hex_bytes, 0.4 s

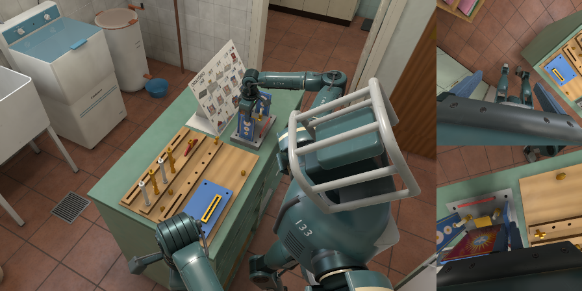R 123 948 1001, 0 100 0, -46 0 -89, 7. L -73 708 243, 0 100 0, -5 0 100, 110. Base. Camera 1108, -1 75 66, 100 1 0

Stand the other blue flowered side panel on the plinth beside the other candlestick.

7FE80581B800800800FFF800800800800800800000800800800
